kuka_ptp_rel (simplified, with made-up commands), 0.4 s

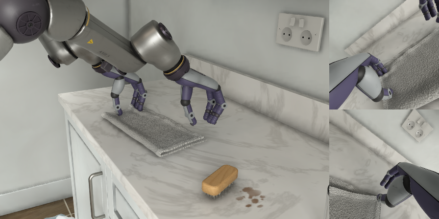R joints -22 54 77 -68 30 68, 719 -27 56, 9 1 -100, 100 3 9, 25, tips 17 31 137, 24 71 138, 6 72 138, -14 72 134. L joints -8 32 119 -106 32 115, 585 188 23, 3 0 -100, -96 -28 -3, 50, tips 17 -19 137, 26 -85 138, 5 -85 137, -15 -85 134. Camera 340 -775 391, 33 88 -35, 94 -35 1

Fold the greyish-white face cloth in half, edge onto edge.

R: GRIP(24.7)
L: PTP_REL {A1 0.32, A2 0.75, A3 -1.20, A4 0.35, A5 -0.27, A6 -0.74}
L: GRIP(64.9)
L: SET_thumb({thumb_x -0.2, thumb_y 8.1, thumb_z 0.1})
L: SET_index({index_x 0.0, index_y -4.1, index_z 0.0})
L: SET_middle({middle_x 0.0, middle_y -4.3, middle_z 0.1})
L: SET_ring({ring_x -0.5, ring_y -4.7, ring_z 0.0})
